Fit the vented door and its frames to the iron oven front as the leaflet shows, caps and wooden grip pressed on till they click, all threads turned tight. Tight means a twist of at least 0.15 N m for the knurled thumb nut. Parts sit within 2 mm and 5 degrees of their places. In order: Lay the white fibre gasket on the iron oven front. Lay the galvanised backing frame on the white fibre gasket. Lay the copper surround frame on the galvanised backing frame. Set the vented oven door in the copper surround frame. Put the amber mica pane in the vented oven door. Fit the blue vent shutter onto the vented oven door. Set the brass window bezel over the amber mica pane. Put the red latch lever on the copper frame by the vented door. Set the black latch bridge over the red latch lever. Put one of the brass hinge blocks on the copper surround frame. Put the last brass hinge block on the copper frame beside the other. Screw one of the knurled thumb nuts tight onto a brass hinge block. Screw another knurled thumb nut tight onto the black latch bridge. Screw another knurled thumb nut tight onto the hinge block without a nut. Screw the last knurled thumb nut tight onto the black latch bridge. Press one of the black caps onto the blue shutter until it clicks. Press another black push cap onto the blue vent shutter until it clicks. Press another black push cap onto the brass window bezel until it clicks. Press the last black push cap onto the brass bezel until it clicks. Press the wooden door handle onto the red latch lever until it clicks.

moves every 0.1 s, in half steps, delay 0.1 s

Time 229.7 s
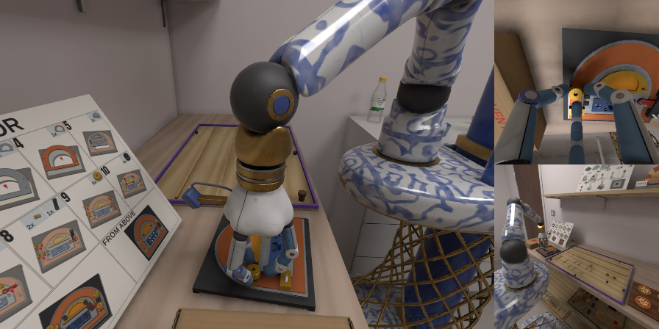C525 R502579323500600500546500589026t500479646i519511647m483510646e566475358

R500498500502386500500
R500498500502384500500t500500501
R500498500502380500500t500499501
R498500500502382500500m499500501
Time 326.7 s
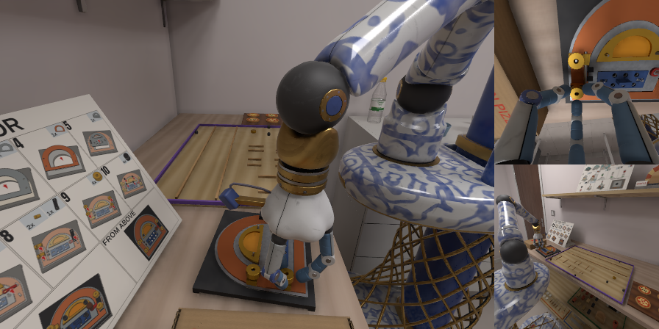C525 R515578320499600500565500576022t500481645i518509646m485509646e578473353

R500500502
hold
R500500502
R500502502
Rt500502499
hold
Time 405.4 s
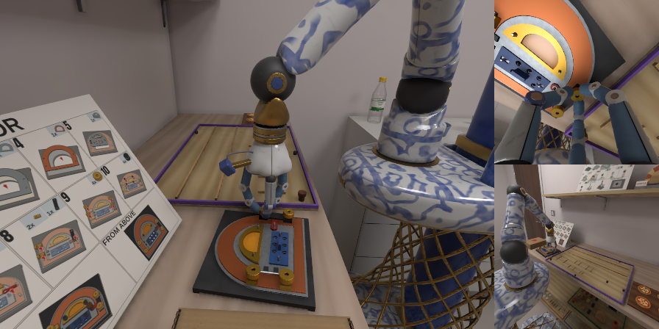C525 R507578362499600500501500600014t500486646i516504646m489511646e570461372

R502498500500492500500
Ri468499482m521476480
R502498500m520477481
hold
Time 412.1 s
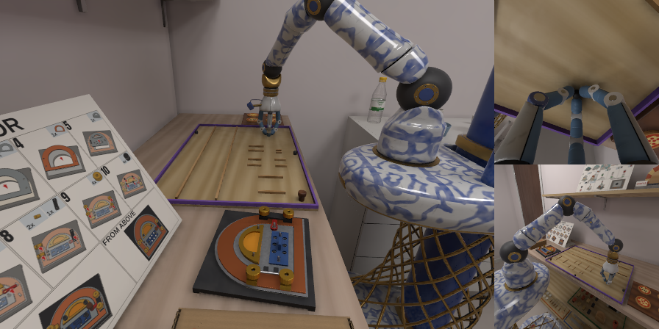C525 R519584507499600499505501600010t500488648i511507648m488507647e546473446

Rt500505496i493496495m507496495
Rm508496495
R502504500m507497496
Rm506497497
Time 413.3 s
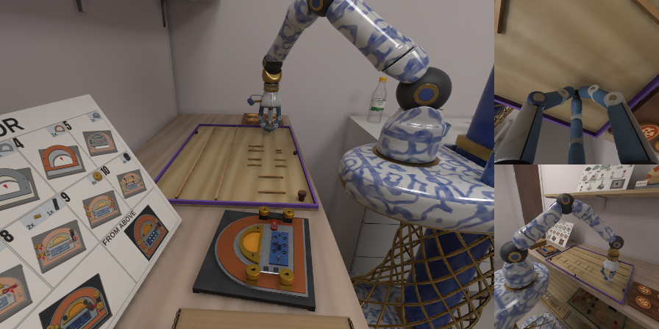C525 R519580508500600499505501600009t500488646i511506646m489506646e547471445

R499480496500498500500
R500462484
R499462452500494500500
R498476417500490500500
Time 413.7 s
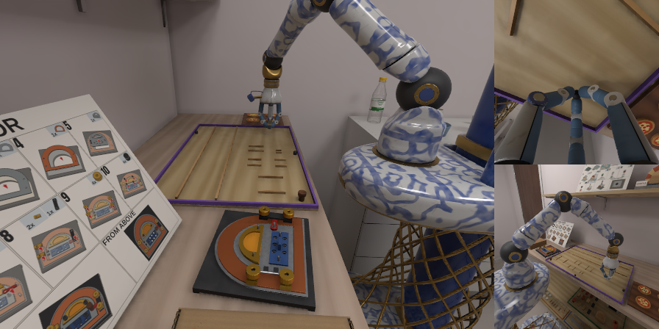C525 R519574503499600499503501600009t500488646i511506646m489506646e550467441

R494488390500486500500
R495496376500484500500
R495500367500482498500
R495502367498484498500
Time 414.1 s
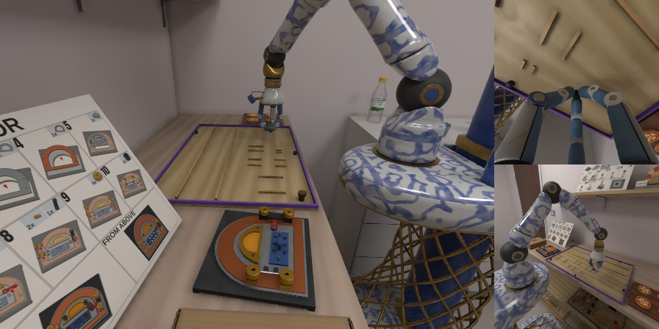C525 R518573479499600500492500600009t500488646i511506646m489506646e556457427

R495502365498484500500e529470433
R495500365498482500500
R495500365500482500500
R493500368500484500500
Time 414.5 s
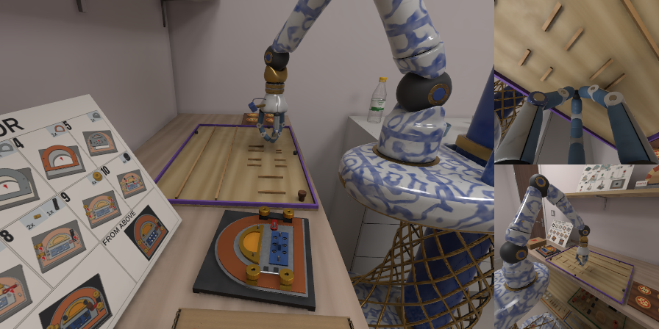C525 R517573451499600500480500598009t500488646i511506646m489506646e563451413

R494500370498484498500
R495500367498482498500
R495500367498482500500
R495500367498484500500
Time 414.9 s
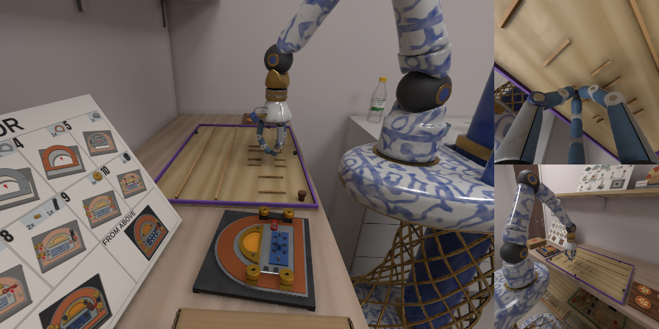C525 R517573423500600500469500595009t500488646i511506646m489506646e569449404

R493500368498484500500
R493500368500484500500
R494498370500484500500
R495498367498484500500
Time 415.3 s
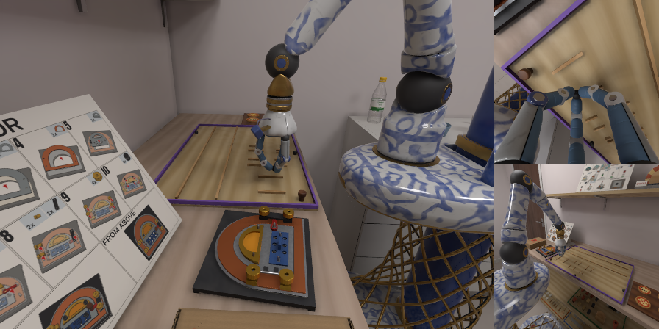C525 R516573399500600501459499591009t500488646i511506646m489506646e572449396

R494498370498482500500
R496500369498482500500e504520445
R493500368498484500500
R494500372498484500500i493498497m506496497
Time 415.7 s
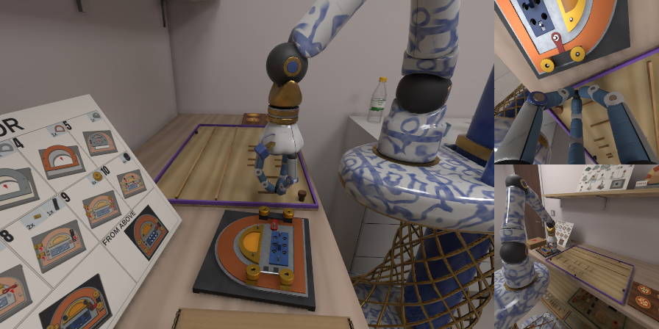C525 R515573372500600501448499586009t500488646i511506646m489506646e573452386

R494502388500486500500
R495506408500488500500
R498516440
R498522470498496500500
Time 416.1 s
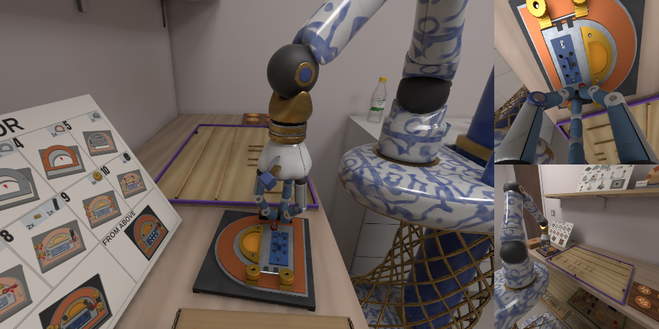C525 R514575349500600501440499580009t500488646i510507646m489506646e572459373

R499516490
R500506498
hold
hold
R500504502498502502500i494496497m507497497
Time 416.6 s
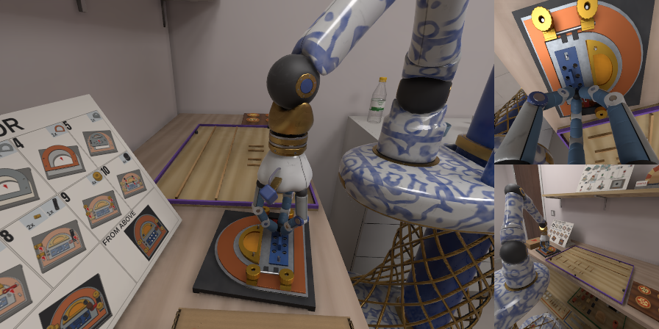C525 R514577347500600501439500580009t500488646i510507646m489506646e571460372

R502508502
R502508502
R500506500
R500506500
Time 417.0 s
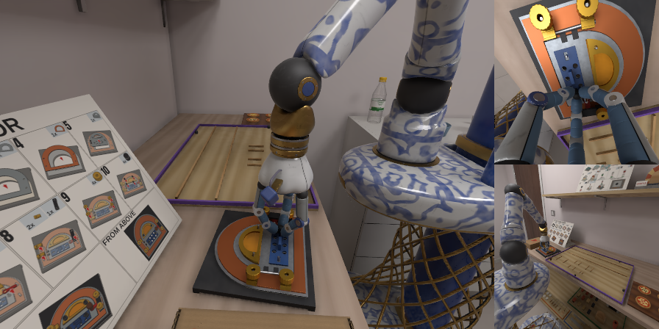C525 R514578347499600500440500580009t500488646i511506646m489507646e571460372

R500506500
hold
hold
hold
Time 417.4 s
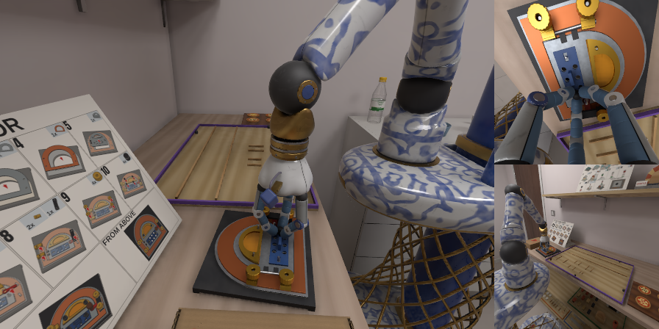C525 R514579347499600500440500580008t500488646i511506646m489506646e571460372

R500498502
R500492502
R500488500
R500488500
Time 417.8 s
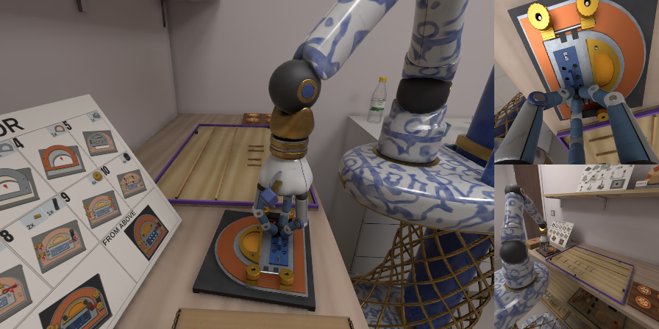C525 R514578347499600500440500580009t500488646i511506646m489506646e571460372

R500492500
hold
hold
hold
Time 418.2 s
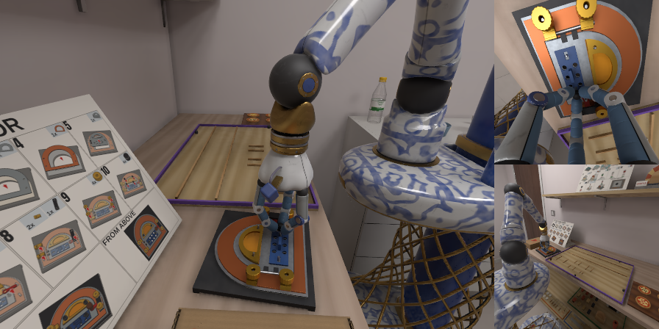C525 R514577347499600500440500580009t500488646i511506646m489506646e572459373

R500502502
R500506502500500498500
R500508502
R500508502
R500506500
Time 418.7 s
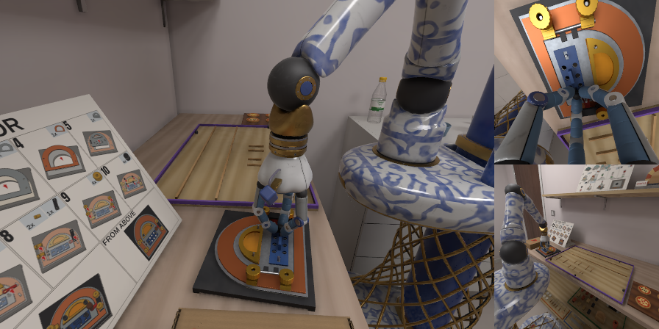C525 R514578348500600500440500580009t500488646i511506646m489506646e571460372

R500506500
R500508500
R500508500
hold
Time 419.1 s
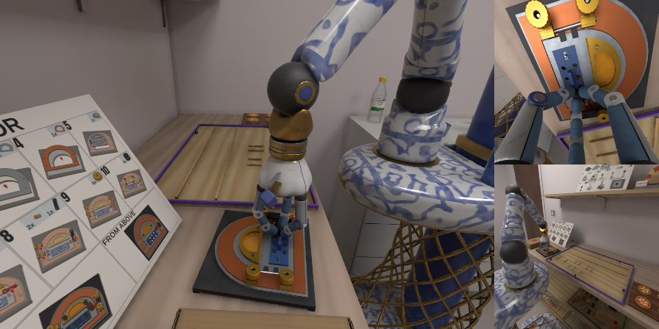C525 R514580348500600500440500580009t500488646i511506646m489506646e570461372

Rt500504498m508496496
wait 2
Rt500502499i497498498m504498498
Rt500501500i499500500m500500501
Rt500499500i501501500m499501500
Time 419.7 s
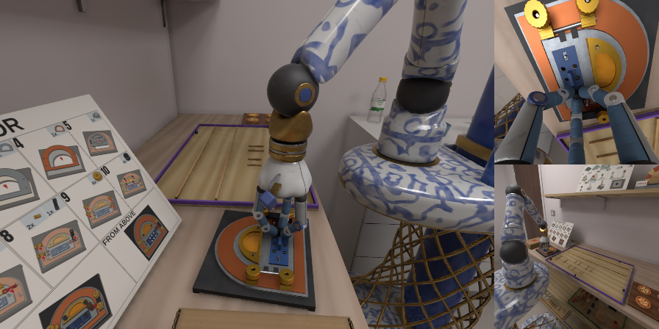C525 R514580348500600500440500580009t500488646i511506646m489507646e570461372

Rt500498500i501501500m499501500
Rt500497500i502501500m498501500
Ri502501500m498501500
hold
Rt500499500
Rt500499500i501500500
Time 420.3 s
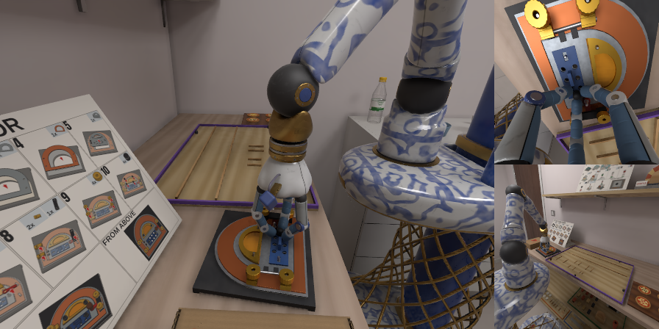C525 R514580348500600500440500580016t500484647i514508646m486508647e570461372

hold
R500498500t500499500
R500496500
R500492500
R500488500
R500488500t500505500i496498500m505497500
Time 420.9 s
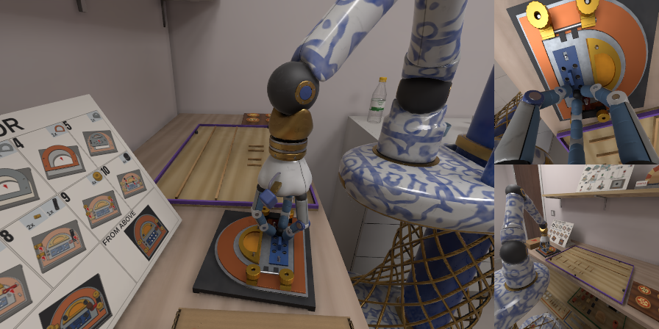C525 R514579347500600500440500580017t500483647i514508646m486508647e570460372

R500490500
Rt500505500i496498500m505497500
Rt500505500i496497500m505497499
Rt500505500i496497500m505497500
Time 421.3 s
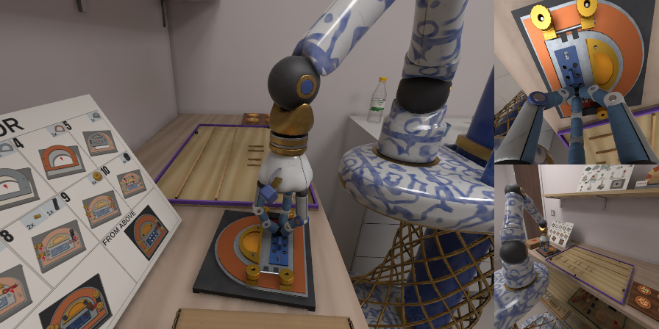C525 R514577347500600500440500580006t500489647i510506647m491505647e571460373

Rt500505500i496497500m505497500
Rt500505500i495498500m500500499
R500506500t500502499i497499499m503498498
R498510500t500504497i494497496m508495495
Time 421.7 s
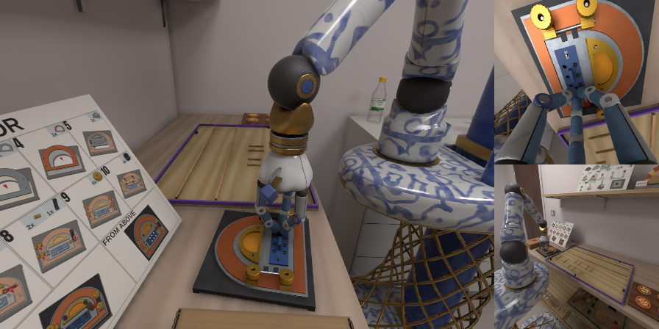C525 R514577347500600500440500580001t500493647i507504648m492505647e571460373

R500512500t500504497i493496495m509494495
R500514500t500505497m508495496
R500516498i494497496m508496496
R500520498
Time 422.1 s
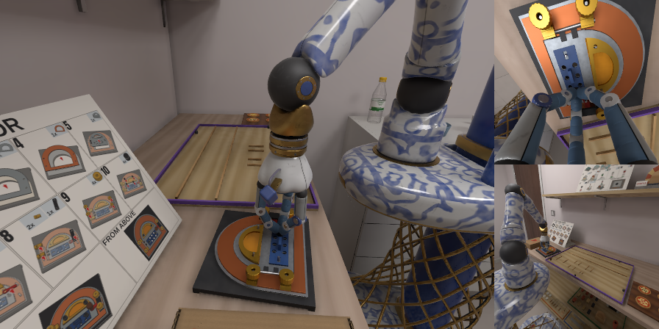C525 R514578348500600500440500580000t500493646i507504646m493504647e571460372

R500522500
R500522498
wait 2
R498510498
R498500500t500503499i495497498m506496497
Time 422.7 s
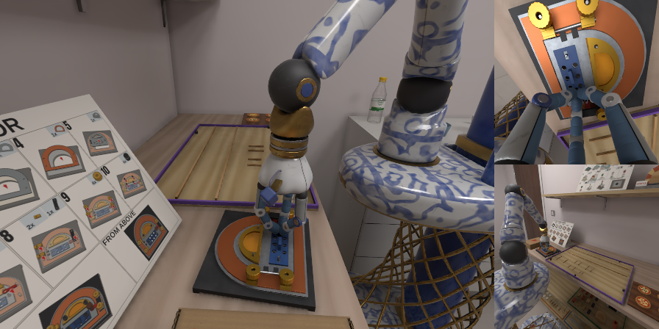C525 R514578348500600500440500580000t500493646i507504646m493504646e570460372

R498492500t500501499i498499499m502499499
R500484500t500499500i501500500m500501500
R500478500t500498500i502501500m498502500
R500480500t500492500i507504500m493504500
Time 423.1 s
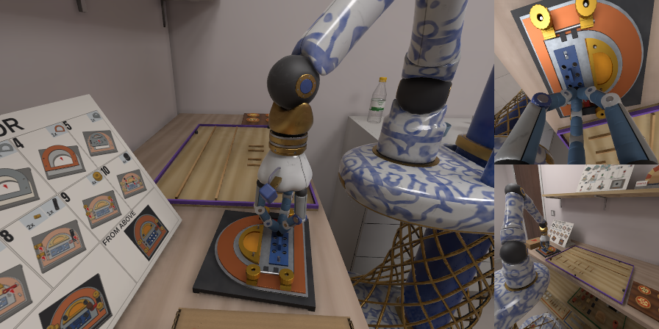C525 R514576347500600500440500580001t500492646i508505646m492505647e572459373

R500488500t500491501i507504501m493504500
Rm494503500
hold
Rt500498500i502501500
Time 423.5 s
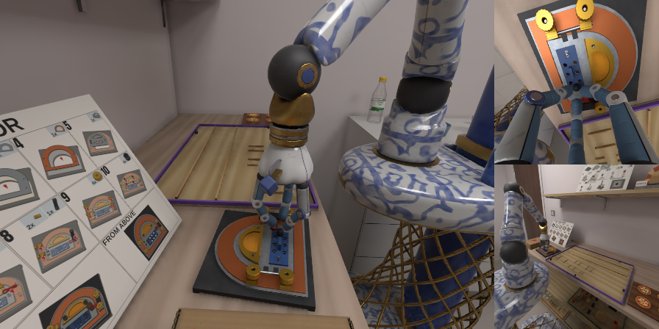C525 R514574347500600500440500580017t500483647i514508647m486508646e572458374

R501500504500498500500t500498500i502501500m498501500
R505500522500488500500t500497500i503501500m498501500
R508500545500478500500i502501500m498501500
R514500573500464500500
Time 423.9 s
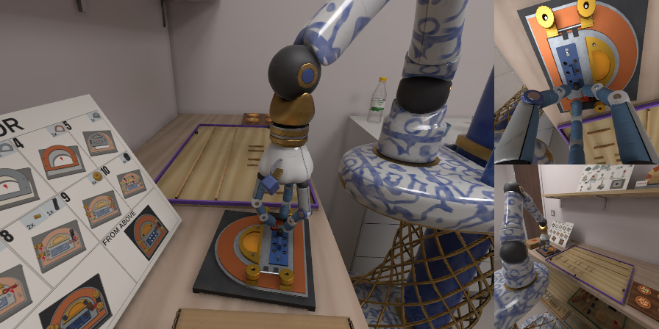C525 R515574350500600500436500577022t500481647i517509647m484509646e572457377

R519498594500452500500
R524500614500442500500
R524500628502436500500
R527500634502432500500
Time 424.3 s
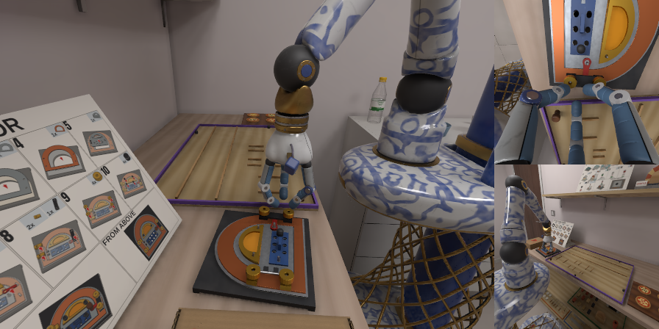C525 R519574371500600499413500550024t500480647i517510647m483510646e573450391

R527500634502432500500
R527500634502432500500
R527500632502432500500
R527500634502432500500
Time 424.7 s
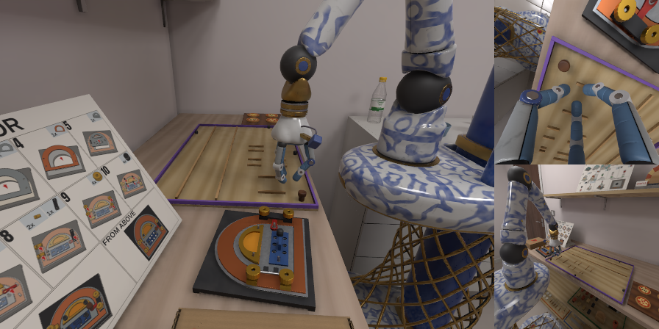C525 R524574398500600499400500503024t500480647i517510647m483510646e576446405

R527500636504432499500
R527500634504432499500
R525498634504432499500
R525498634502432500500
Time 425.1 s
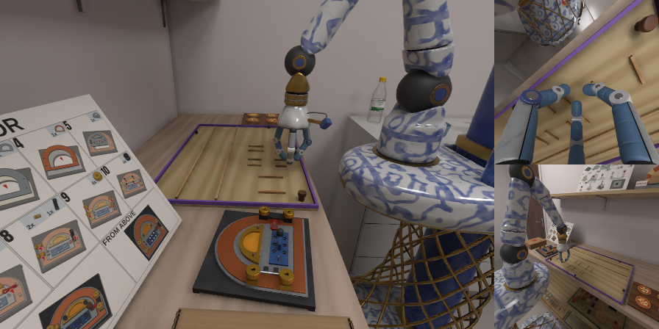C525 R529573422500600498408499462024t500480647i517510647m483510646e578445414

R524500630502434500500
R522508616504442499500
R517516594504454499500
R510526559504470497500
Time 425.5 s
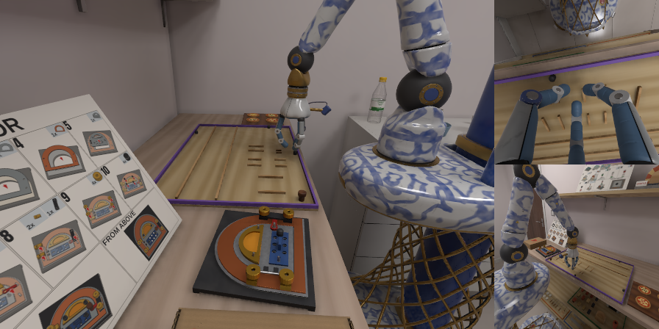C525 R535574451499600498438498422024t500480647i517510647m483510646e577446426

R504530530502486498500
R499520508
R498508502
hold
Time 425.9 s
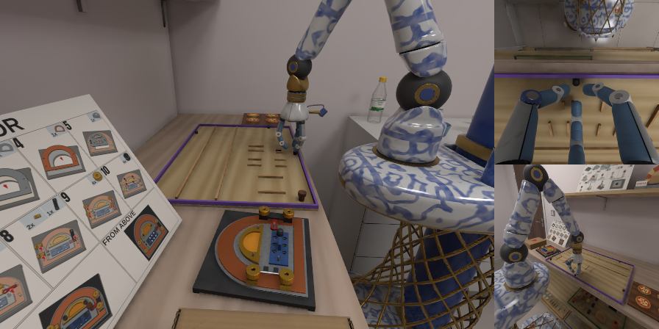C525 R535579457500600499446499416024t500480647i517510647m483510646e573448429

hold
R504512499
R506522501
R504524501
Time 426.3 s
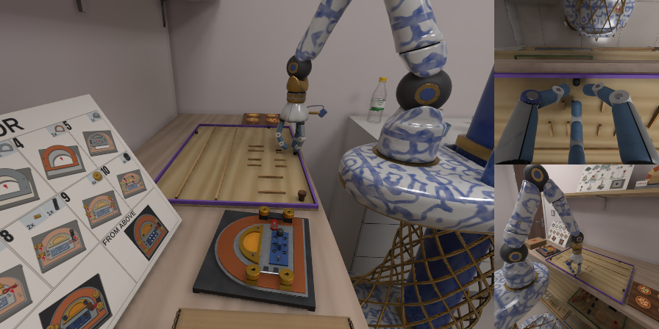C525 R536581456500600499446499416024t500480647i517510647m483510646e571449430

R500516500
R500508500
hold
hold
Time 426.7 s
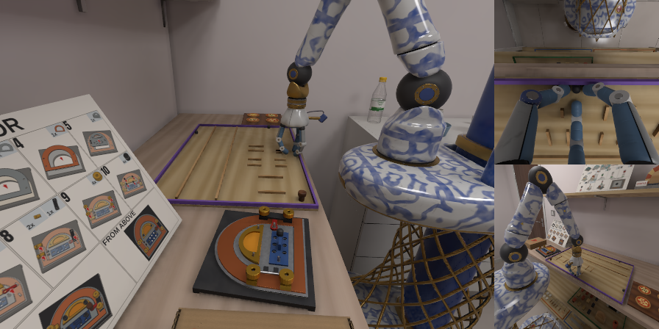C525 R536584457500600499445499416023t500480647i517510647m483510646e570450431

hold
Rt500501500i499499500m501499500
Rt500504499i495497498m505497498
Ri496497498m504498498
R502502500i496498499m504498499
Rt500502499i498499499
R502500500t500503501i499499502m501499502
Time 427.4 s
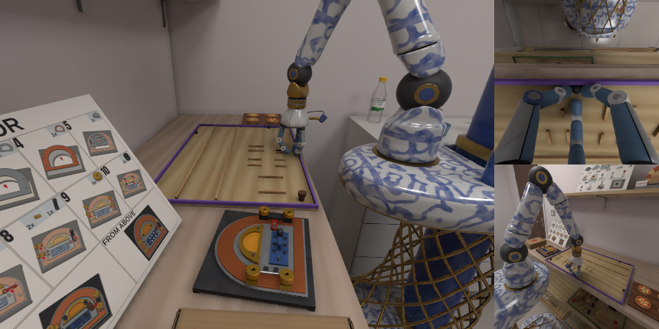C525 R536584457500600499445499416015t500483646i513508645m487508645e570450431

Rt500499501i502501501m498501501
Rt500502499i497498499m502499499
Ri496497497
Rt500504499i495497498m505497498
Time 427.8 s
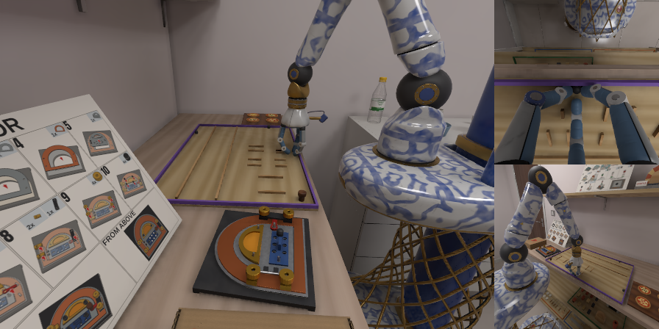C525 R537584457500600499445499416014t500485646i513508646m488507646e570450431

hold
Ri497497499
hold
Rt500504499i497496499
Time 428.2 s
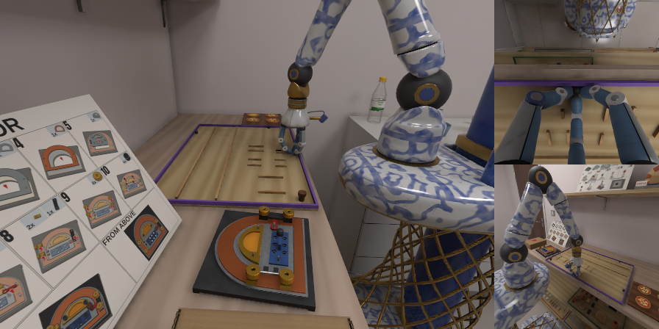C525 R537584457500600499445499416009t500486646i511508646m492505644e570450431

hold
hold
Rt500504498i497495498m501500500
R500498498
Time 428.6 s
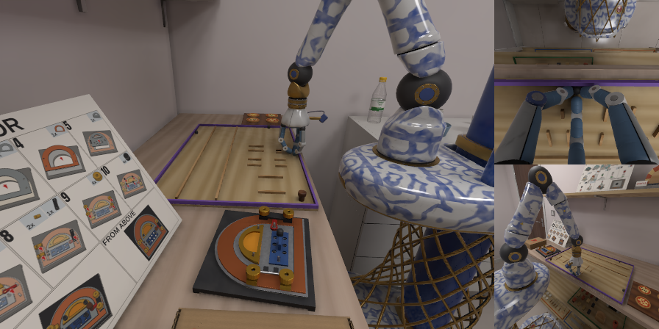C525 R537584457500600499445499416009t500486646i511508646m492505644e570450431

R495496497
R491494495
R485496492
R484500490
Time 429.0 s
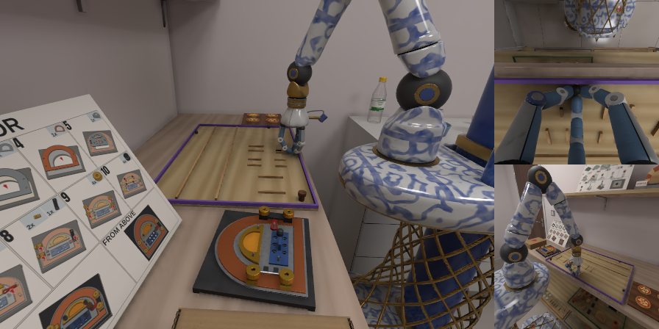C525 R536583456500600499445499416008t500486646i511508646m493505644e570450430

R489506493
R493506497500500502500
hold
hold
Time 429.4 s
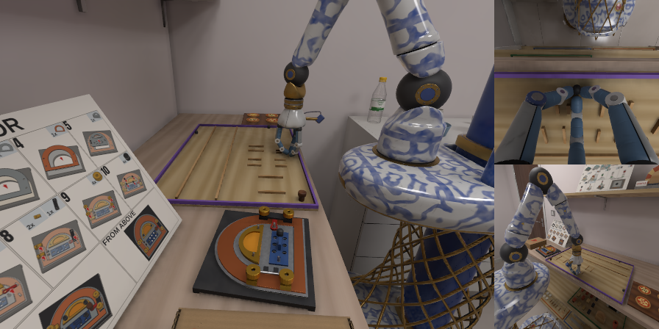C525 R533584455500600499445499416008t500486646i511508646m493505644e568450430

hold
Rt500502499i498497499
Rt500500501i500500501
Rt500499500i501501500m499501500
Rt500498500i502501500m498501500
Rt500497499i503501499m497502500
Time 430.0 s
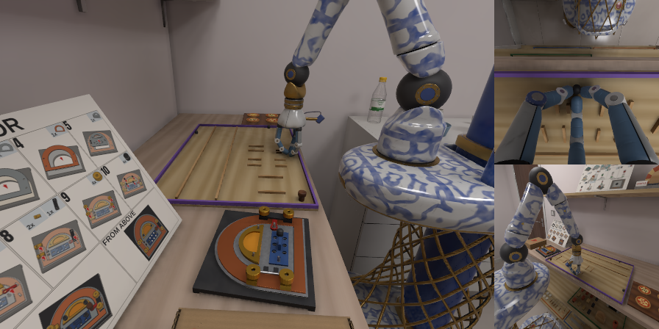C525 R533584455500600499445499416010t500485647i512509647m492505644e569450430

Rt500497500i503501500m497502500
Rt500497500i503501500
hold
Rt500498500
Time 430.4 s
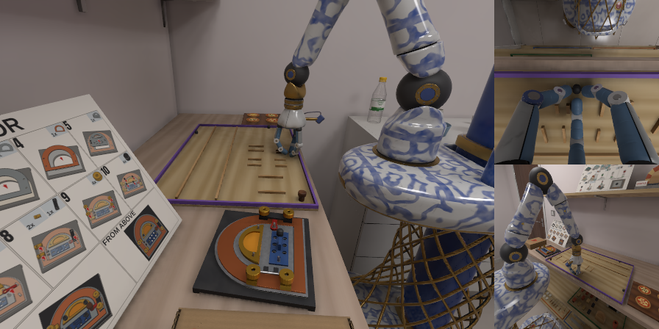C525 R533584455500600499445499416016t500482646i515510646m489507644e568450430

R500498500
hold
R500498500t500501500m498501501
R502498500t500500501m496502502
R506496499i501500500m496502502
R510498501m496502502
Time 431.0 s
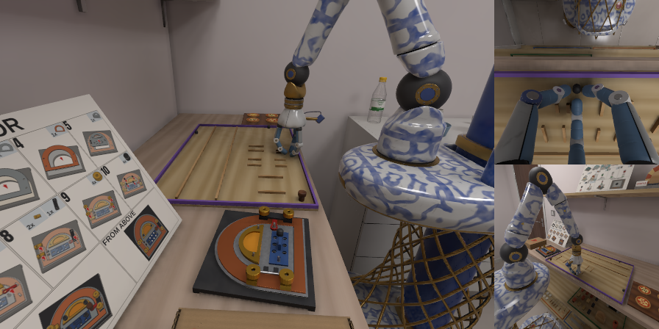C525 R534583455500600499445499416019t500481647i515510646m487508645e569450430

R510500501
R506502499
R504504499
R502504500
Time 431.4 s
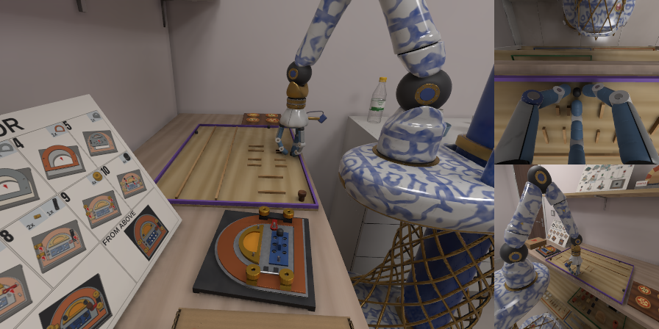C525 R535583455500600499445499416021t500481647i516510646m484510646e570450430

hold
hold
R502502500t500505500i497498501m504497500
R504500499
Rt500505500i496497500m504497500
